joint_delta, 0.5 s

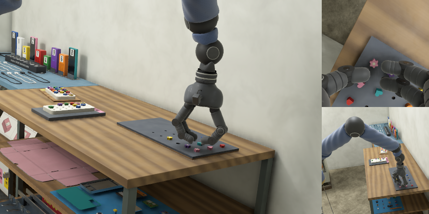R joints 24 127 -65 109 -46 22 34, 267 -884 36, 1 1 -100, 57 82 2, 16, tips 0 -20 158, 15 18 160, -15 18 160. Torso joints 613. Base. Camera -1002 -502 429, 95 -20 -22, -18 -98 9

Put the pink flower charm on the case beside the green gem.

R498489492502506477503501t500500500i500500500m500500500 B500500500
